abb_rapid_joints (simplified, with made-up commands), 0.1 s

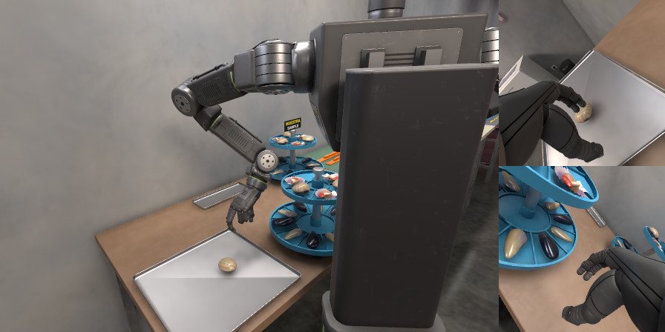R joints 71 55 -120 121 -149 25 -148, 352 -118 133, 0 0 -100, 43 90 0, 49, tips 13 9 104, 20 70 105, 5 70 105, -8 34 55, -18 33 50. L joints 76 55 -147 131 59 -77 -136, 153 317 107, 0 0 -100, 69 -73 0, 57, tips 13 -5 104, 20 -74 105, 5 -74 105, -8 -34 56, -18 -33 50. Torso joints 909. Base. Camera -565 217 566, 93 9 -35, 8 -100 -5
T_ROB_R: MoveAbsJ [71.0,54.7,-119.7,120.9,-148.6,25.2,-148.5], v10, fine, tool0;
T_ROB_R: g_MoveTo 48.8;
T_ROB_R: Set_thumb [12.6,8.6,104.3];
T_ROB_R: Set_index [20.0,69.9,105.0];
T_ROB_R: Set_middle [5.4,70.1,105.2];
T_ROB_R: Set_ring [-8.4,33.9,55.1];
T_ROB_R: Set_little [-18.0,32.7,49.8];
T_ROB_L: MoveAbsJ [76.0,54.9,-146.8,131.1,58.5,-77.2,-136.3], v10, fine, tool0;
T_ROB_L: g_MoveTo 57.2;
T_ROB_L: Set_thumb [12.8,-4.6,104.4];
T_ROB_L: Set_index [20.0,-74.2,105.3];
T_ROB_L: Set_middle [5.3,-74.5,105.5];
T_ROB_L: Set_ring [-8.2,-33.7,55.7];
T_ROB_L: Set_little [-18.3,-33.4,49.7];
Set_torso [909.0];
Set_base [0.0,0.0,0.0];

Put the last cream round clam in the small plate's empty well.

T_ROB_R: MoveAbsJ [71.1,54.7,-119.7,120.9,-148.6,25.2,-148.5], v10, fine, tool0;
T_ROB_R: g_MoveTo 49.1;
T_ROB_R: Set_thumb [12.8,8.7,104.2];
T_ROB_R: Set_index [20.0,70.1,105.0];
T_ROB_R: Set_middle [5.4,70.3,105.2];
T_ROB_R: Set_little [-17.8,32.7,49.9];
T_ROB_L: MoveAbsJ [66.0,62.8,-146.6,128.1,49.9,-71.8,-133.6], v400, fine, tool0;
T_ROB_L: g_MoveTo 56.9;
T_ROB_L: Set_thumb [12.8,-4.4,104.4];
T_ROB_L: Set_index [20.1,-74.0,105.3];
T_ROB_L: Set_middle [5.3,-74.3,105.5];
T_ROB_L: Set_ring [-9.0,-33.7,55.3];
T_ROB_L: Set_little [-18.1,-33.4,49.4];
